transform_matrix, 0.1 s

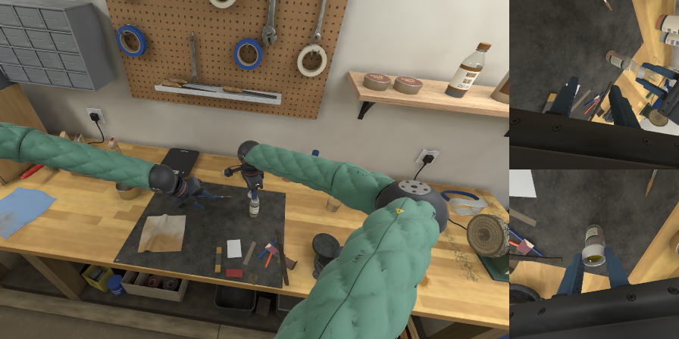R 850 -253 141, 5 -9 -100, 87 50 0, 30. L 756 -92 159, 32 -55 -77, 38 -67 64, 46. Camera 181 -298 850, 75 5 -66, 12 -99 7
right matrix: -0.499 0.865 0.050 0.850 0.861 0.502 -0.087 -0.253 -0.100 -0.001 -0.995 0.141; gripper: 0.030
left matrix: 0.865 0.385 0.321 0.756 0.501 -0.667 -0.552 -0.092 0.002 0.638 -0.770 0.159; gripper: 0.046

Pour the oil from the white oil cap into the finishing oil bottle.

right matrix: -0.503 0.864 -0.010 0.850 0.864 0.503 0.023 -0.252 0.025 0.002 -1.000 0.140; gripper: 0.026
left matrix: 0.865 0.385 0.321 0.755 0.501 -0.666 -0.552 -0.092 0.001 0.639 -0.769 0.159
